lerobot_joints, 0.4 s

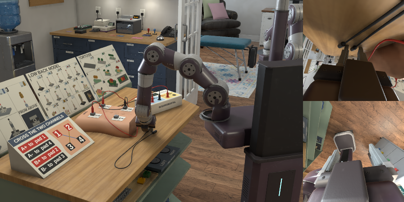R joints 8 3 -1 124 0 54 -8, 344 -228 1054, 0 0 -100, 0 -100 0, 94. L joints 61 45 17 113 91 42 5, 356 419 819, 63 -25 -74, 39 92 2, 30. Torso joints 671. Base. Camera -1280 808 1600, 91 -23 -35, -24 -97 0
{"right_j1.pos": 7.9, "right_j2.pos": 2.9, "right_j3.pos": -0.8, "right_j4.pos": 124.3, "right_j5.pos": 0.0, "right_j6.pos": 53.5, "right_j7.pos": -7.9, "right_grip.pos": 100, "left_j1.pos": 61.3, "left_j2.pos": 45.2, "left_j3.pos": 16.6, "left_j4.pos": 113.3, "left_j5.pos": 91.5, "left_j6.pos": 42.1, "left_j7.pos": 5.4, "left_grip.pos": 32, "t1.pos": 671.0, "forward.pos": 0.0, "left.pos": 0.0, "turn_left.pos": 0.0}

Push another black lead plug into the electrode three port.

{"right_j1.pos": 7.7, "right_j2.pos": 3.0, "right_j3.pos": -0.8, "right_j4.pos": 124.2, "right_j5.pos": -0.1, "right_j6.pos": 53.7, "right_j7.pos": -7.7, "right_grip.pos": 100, "left_j1.pos": 61.2, "left_j2.pos": 45.7, "left_j3.pos": 16.8, "left_j4.pos": 113.0, "left_j5.pos": 91.7, "left_j6.pos": 42.0, "left_j7.pos": 5.5, "left_grip.pos": 0, "t1.pos": 670.4, "forward.pos": 0.0, "left.pos": -0.2, "turn_left.pos": 0.0}
